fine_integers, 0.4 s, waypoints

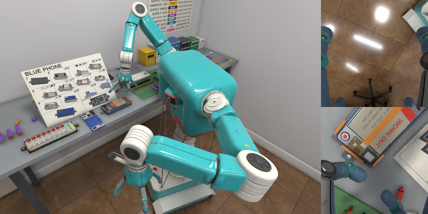R 327 -279 75, 14 -1 -99, 34 -94 6, 29, tips 0 -22 111, 96 0 109, 0 21 111, -96 0 109. L 423 414 155, 0 0 -100, 0 -100 0, 126, tips 0 73 123, 73 0 123, 0 -73 123, -73 0 123. Base. Camera 500 718 729, -31 -72 -62, -93 36 6
32689,-27872,7534,30547,5348,2059,2889,0,-2157,11101,9575,0,10878,0,2072,11130,-9629,0,10853,42312,41377,15500,31415,-5,-10,12610,0,7273,12312,7280,0,12308,0,-7278,12309,-7279,0,12309,0,0,0

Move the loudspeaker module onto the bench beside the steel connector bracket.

33563,-26156,4477,30535,5594,2181,2913,0,-2143,11097,9602,0,10854,0,2143,11142,-9660,0,10838,42281,41334,15540,31413,-4,-10,12610,0,7273,12312,7281,0,12308,0,-7278,12309,-7279,0,12308,16,-1,4
